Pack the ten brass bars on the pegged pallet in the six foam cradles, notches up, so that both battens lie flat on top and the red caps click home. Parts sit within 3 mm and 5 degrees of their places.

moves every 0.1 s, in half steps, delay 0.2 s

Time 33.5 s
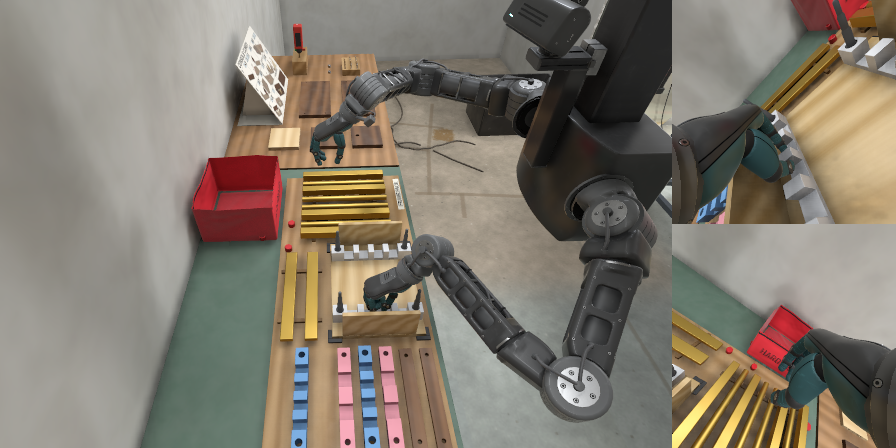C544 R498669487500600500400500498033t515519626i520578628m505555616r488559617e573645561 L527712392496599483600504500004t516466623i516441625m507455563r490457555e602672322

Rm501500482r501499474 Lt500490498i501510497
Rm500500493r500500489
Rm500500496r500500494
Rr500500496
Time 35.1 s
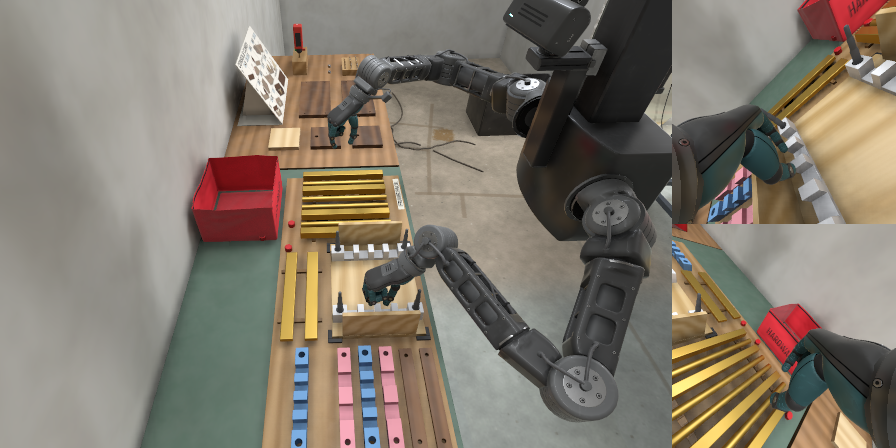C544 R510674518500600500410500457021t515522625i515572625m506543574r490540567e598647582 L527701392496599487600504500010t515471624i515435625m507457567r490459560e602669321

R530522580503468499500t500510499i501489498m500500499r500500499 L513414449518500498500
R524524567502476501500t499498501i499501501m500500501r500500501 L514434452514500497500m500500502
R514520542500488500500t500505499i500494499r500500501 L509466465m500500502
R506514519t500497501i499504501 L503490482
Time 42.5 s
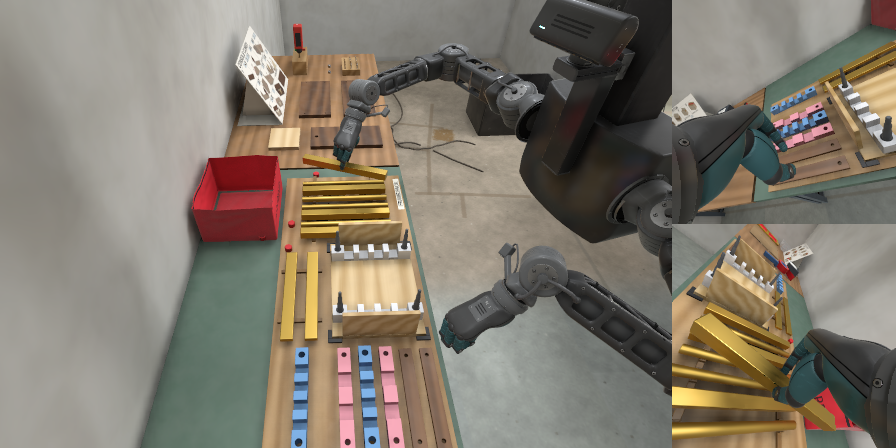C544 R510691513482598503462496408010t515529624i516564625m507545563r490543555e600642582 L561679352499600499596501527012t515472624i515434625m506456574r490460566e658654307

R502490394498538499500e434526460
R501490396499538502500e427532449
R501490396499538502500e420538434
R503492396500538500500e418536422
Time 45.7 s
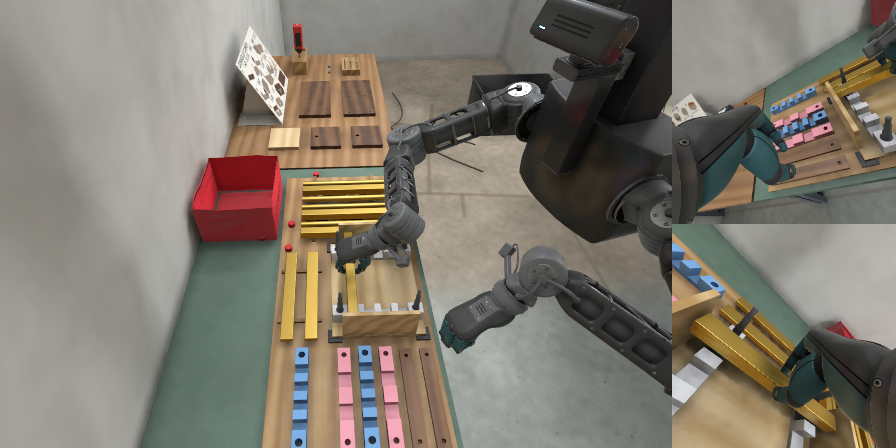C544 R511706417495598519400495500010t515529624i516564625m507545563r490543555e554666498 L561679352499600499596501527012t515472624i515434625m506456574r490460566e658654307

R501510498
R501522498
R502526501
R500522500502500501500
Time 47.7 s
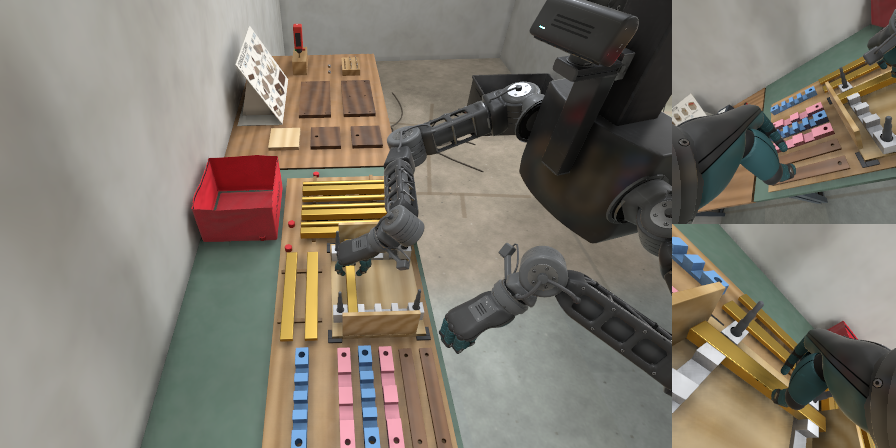C544 R511706417496598520400496498015t515526624i515568625m507544563r490543556e554666498 L561679352499600499596501527012t515472624i515434625m506456574r490460566e658654307

R500436551500464500500m500500502r500499505
R499454570500464500500m500500502r500499504
R499480583498462499500m500500502r500499503
R499502589499462497500
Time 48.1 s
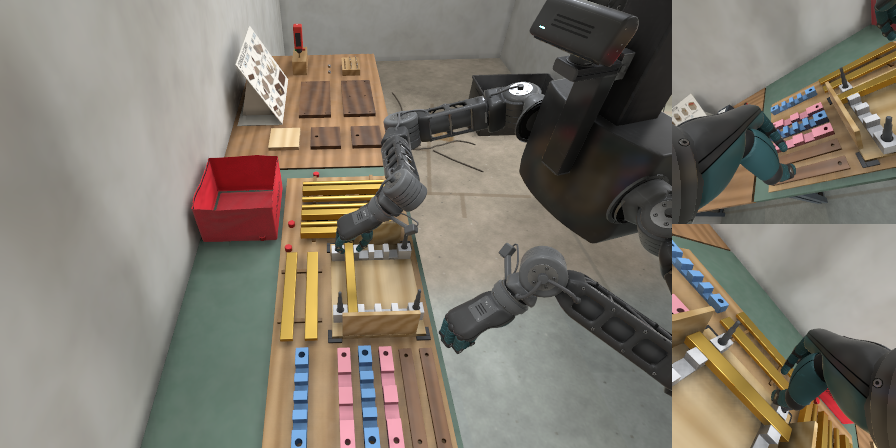C544 R511690422492598518402495480015t515525624i515568625m507542571r490541562e552659510 L561679352499600499596501527012t515472624i515434625m506456574r490460566e658654307

R499516589501464498500
R497520588500464500500m499501501
R497522587500462500500e550492611
R499522589501464498500m500501501e555484604
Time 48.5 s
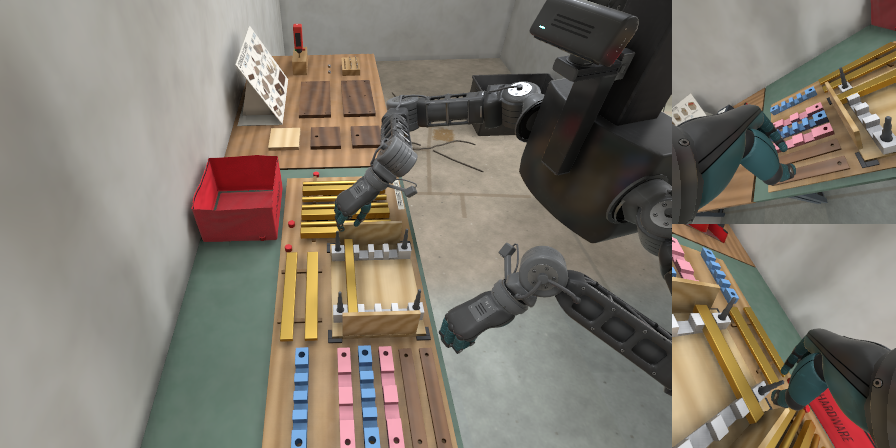C544 R511688442487598514413496451015t515525624i515568625m507542573r490540566e557659535 L561679352499600500596501527012t515472624i515434625m506456574r490460566e658654307

R499522589499464497500e560482595
R497520588498464499500
R497520588500462500500
R497522588500462500500
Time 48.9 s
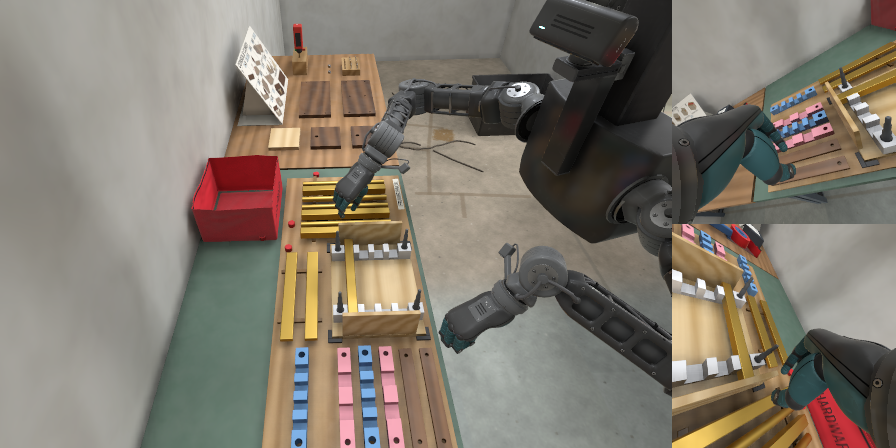C544 R511692461484598510430496429016t515525624i515568625m506543574r490540566e569657557 L561679352499600500596501527012t515472624i515434625m506456574r490460566e658654307

R497522588500464500500
R497522588500464500500
R497522588500462500500
R497522588501462498500
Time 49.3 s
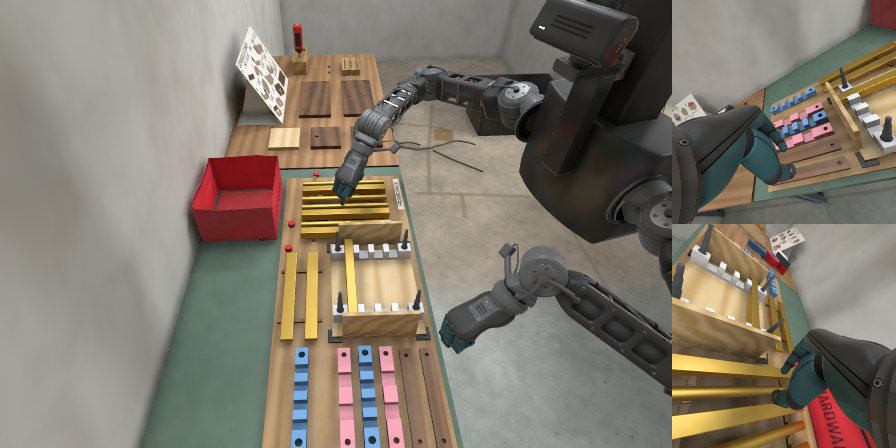C544 R511697480482598505452495412016t515525624i515568625m507543574r490540566e583652572 L561679352499600500596501527012t515472624i515434625m506456574r490460566e658654307

R497522588501462498500
R497524587500462500500
R498528585500464500500
R497530576500468500500
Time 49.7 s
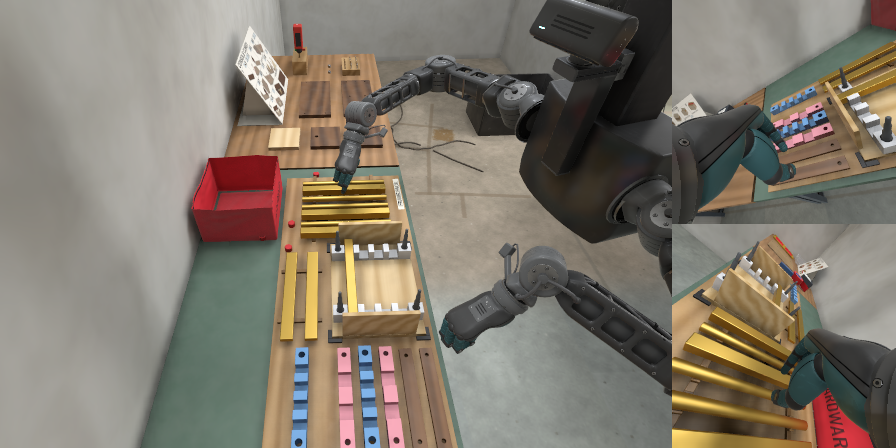C544 R510701499481598499478495403016t515525624i515568625m507543574r490540566e592648578 L561679352499600499596501527012t515472624i515434625m506456574r490460566e658654307

R497524552500480500500
R499518525
R501510509
hold
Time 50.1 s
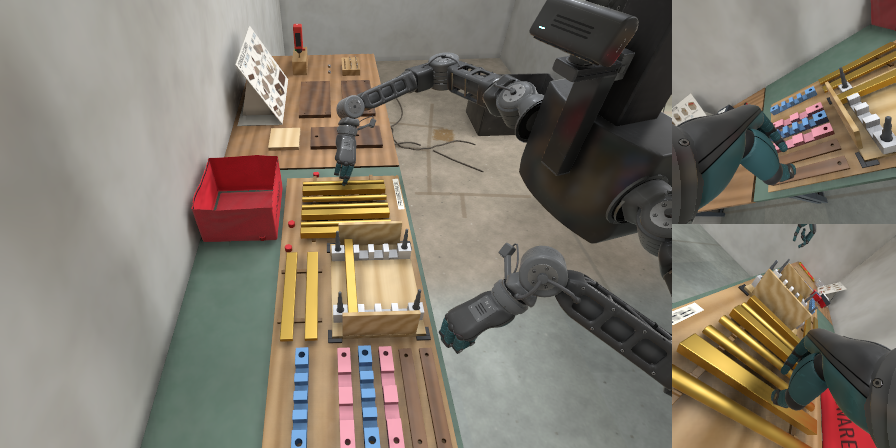C544 R510707515482598494500494400016t515525624i515568625m507543574r490540566e594648579 L561679352499600499596501527012t515472624i515434625m506456574r490460566e658654307

hold
hold
R499514497
R499526497501498498500
R501532498
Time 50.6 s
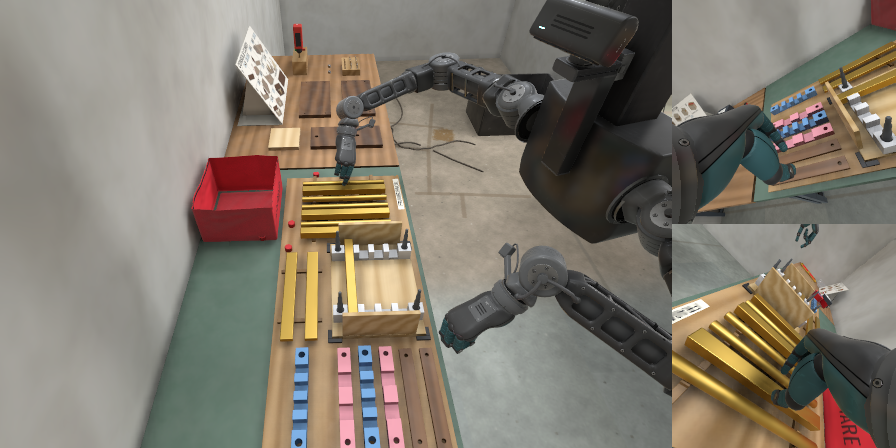C544 R510708516482598495500495400016t515525624i515568625m507543574r490540566e595648579 L561679352499600499596501527012t515472624i515434625m506456574r490460566e658654307

R500530500
R500526500
R500520500
R500512500
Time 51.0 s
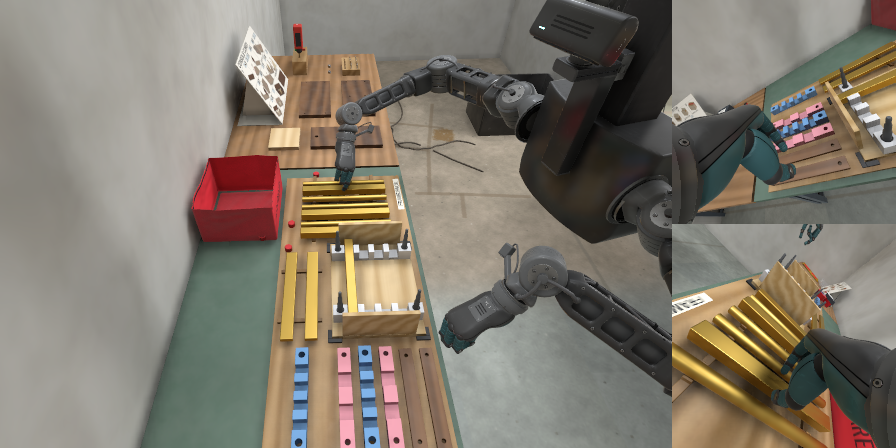C544 R510714515483598495501495400016t515525624i515568625m507543574r490540566e593650578 L561679352499600499596501527012t515472624i515434625m506456574r490460566e658654307

hold
hold
hold
Rt500505500i500496500
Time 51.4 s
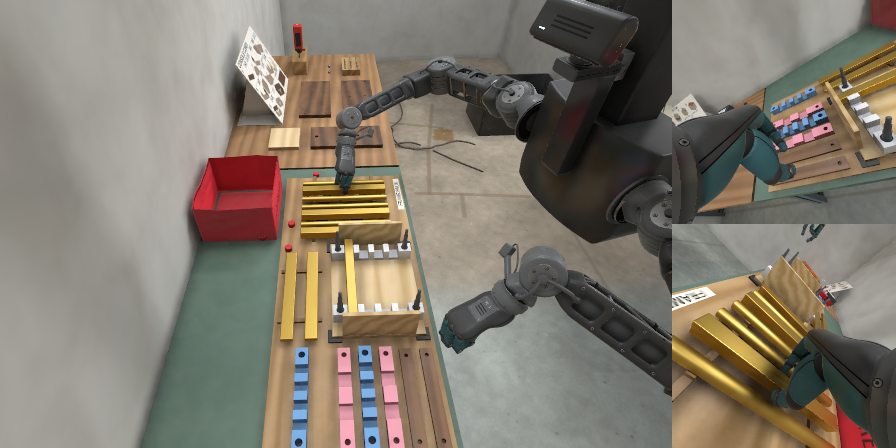C544 R510717515483598495501495400016t515525624i515568625m507543574r490540566e593651578 L561679352499600499596501527012t515472624i515434625m506456574r490460566e658654307

hold
Rt500505500i500496500
Rt500499500i500496500
Rt500504499i500497499
Rt501508498i501493498m500500498r500500498
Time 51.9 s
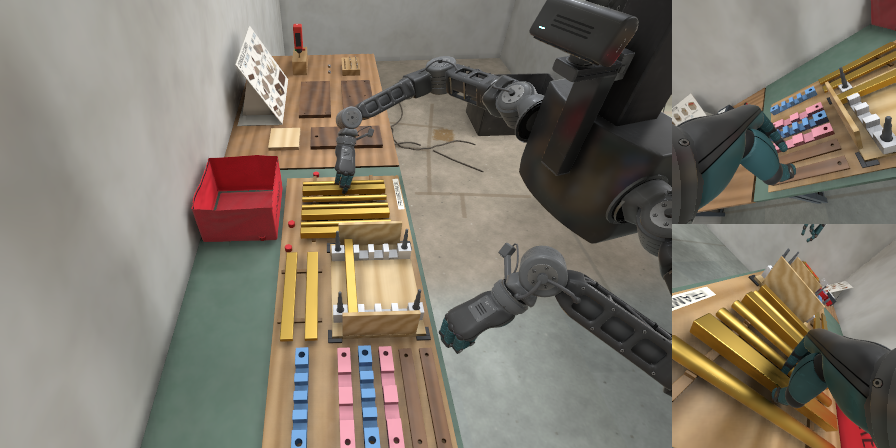C544 R510717516483598495501495400012t515527625i515565626m507543574r490540566e593651578 L561679352499600499596501527012t515472624i515434625m506456574r490460566e658654307

Rt501513497i501490497m500500497r500500497
hold
Ri502489497m500500497r500500497
R501492498i502489497m500500497r500500497
R500478500m500500497
R499454497500504500500m500500497r500500497
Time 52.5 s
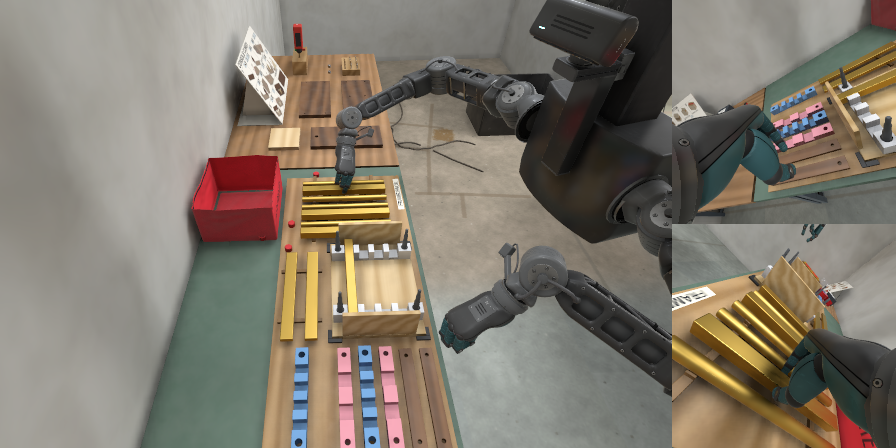C544 R510717516483598495501495400010t515529624i515564625m507544571r490540563e593651578 L561679352499600499596501527012t515472624i515434625m506456574r490460566e658654307

R498430493500512500500
R503416482500520500500i501490497m500500497r500501497
R506418468500530500500
R506432449500536500500m500500497
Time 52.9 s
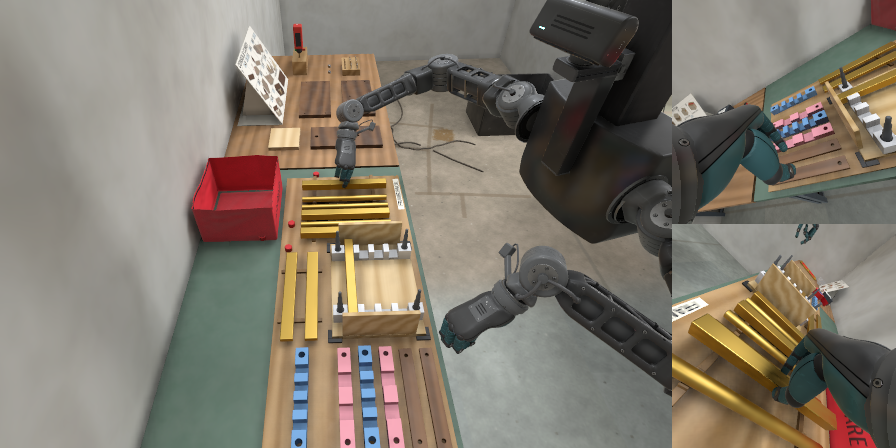C544 R510708515483598496497495400010t515529624i516564625m507544567r490540559e594648579 L561679352499600499596501527012t515472624i515434625m506456574r490460566e658654307

R508446433499536502500r500501499
R511462421500536500500
R510474416498538499500m500501499e471506485
R511484414498538499500r499501499
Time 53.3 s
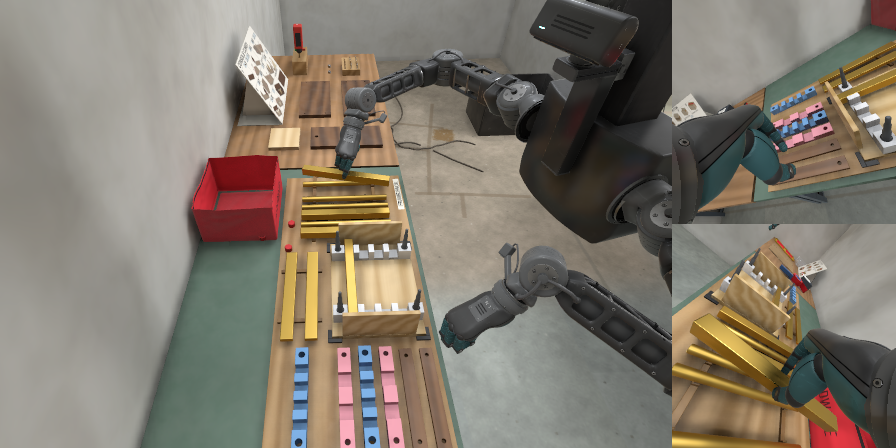C544 R511695507482598500476496403010t515529624i515564625m507544564r490541557e596645580 L561679352499600499596501527012t515472624i515434625m506456574r490460566e658654307

R512488412499538502500
R513492413500538500500
R512490412500538500500
R510492412500538500500
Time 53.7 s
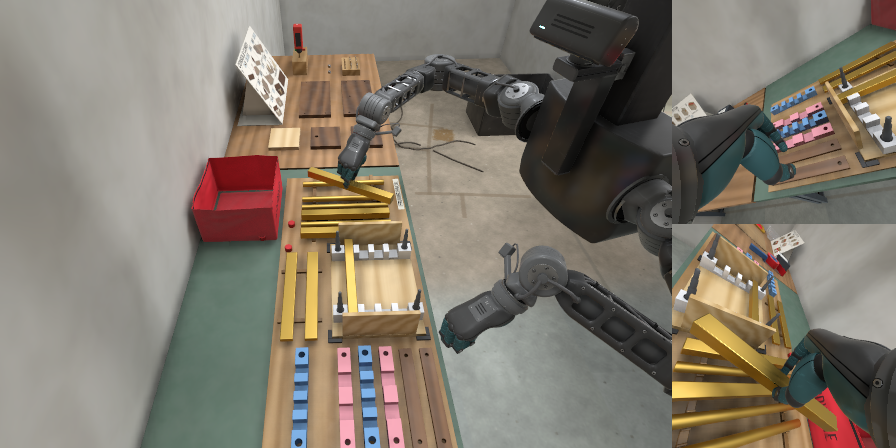C544 R513690486483598506447496415010t515529624i515564625m507545563r490543556e588648576 L561679352499600499596501527012t515472624i515434625m506456574r490460566e658654307

R510492412499538502500
R512490412499538502500e430524418
R513490413500538500500e432518408
R511490414500538500500e436516397
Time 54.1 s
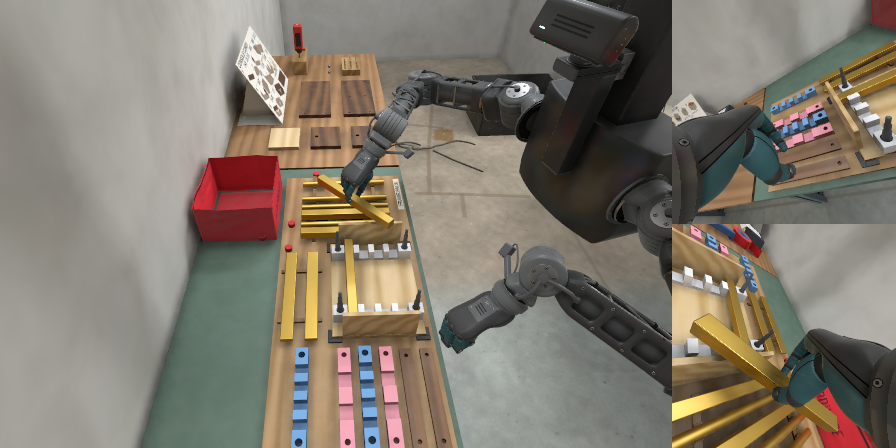C544 R516689468485598511426496433010t515529624i515564625m507545563r489543556e573655563 L561679352499600499596501527012t515472624i515434625m506456574r490460566e658654307

R510492412500536500500e443514391
R512492412500536500500e451510385
R512492412500538500500e460504380
R512494412500538500500e469500377
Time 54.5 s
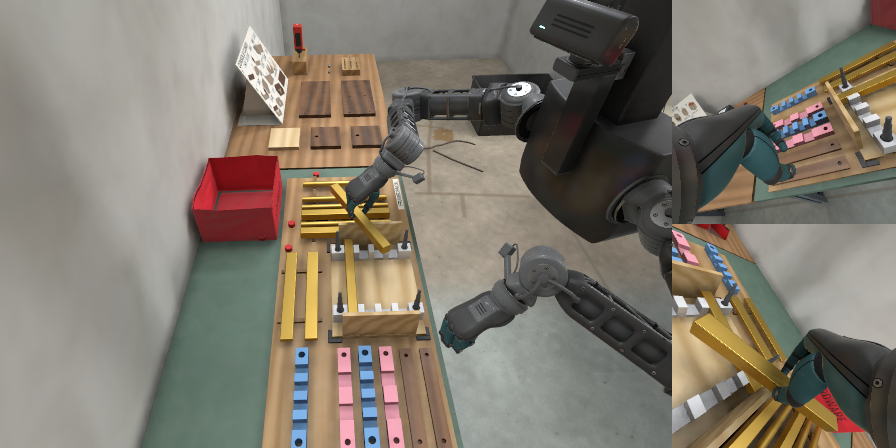C544 R518687449488598515410496457010t515529624i515564625m507545563r489543556e560659541 L561679352499600499596501527012t515472624i515434625m506456574r490460566e658654307

R512498412500536500500e480500377
R510506416500534500500e491502383
R511518421501530503500e500504397
R507526441501520503500
